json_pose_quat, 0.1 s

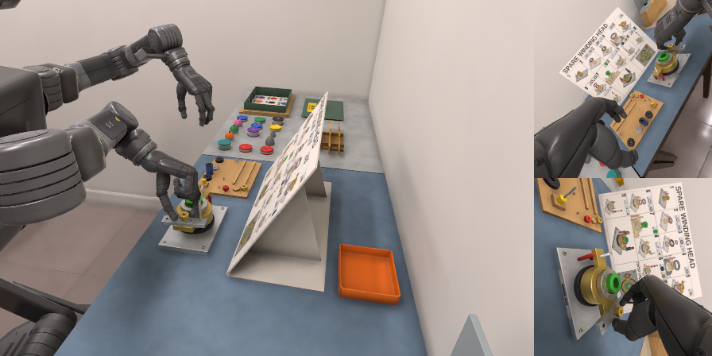R 465 -73 83, 19 -46 -87, 94 35 2, 14, tips 15 26 125, 15 66 125, 6 45 63, -10 42 57, -22 41 51. L 434 274 161, 0 0 -100, -81 58 0, 61, tips 15 -9 124, 24 -85 126, 6 -85 125, -10 -40 66, -21 -40 59. Base. Camera 619 -703 533, 2 87 -50, 100 -1 3
{"right": {"position": [0.465, -0.073, 0.083], "rotation": [0.217, 0.552, 0.793, -0.141], "gripper": 0.014, "thumb": [0.015, 0.026, 0.125], "index": [0.015, 0.066, 0.125], "middle": [0.006, 0.045, 0.063], "ring": [-0.010, 0.042, 0.057], "little": [-0.022, 0.041, 0.051]}, "left": {"position": [0.434, 0.274, 0.161], "rotation": [0.001, -0.458, 0.889, 0.000], "gripper": 0.061, "thumb": [0.015, -0.009, 0.124], "index": [0.024, -0.085, 0.126], "middle": [0.006, -0.085, 0.125], "ring": [-0.010, -0.040, 0.066], "little": [-0.021, -0.040, 0.059]}, "base": [0.000, 0.000, 0.000]}

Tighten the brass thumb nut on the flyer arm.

{"right": {"position": [0.466, -0.073, 0.082], "rotation": [0.219, 0.543, 0.799, -0.139], "thumb": [0.015, 0.026, 0.124], "middle": [0.006, 0.043, 0.068], "ring": [-0.010, 0.041, 0.061], "little": [-0.021, 0.039, 0.055]}, "left": {"little": [-0.022, -0.040, 0.059]}}
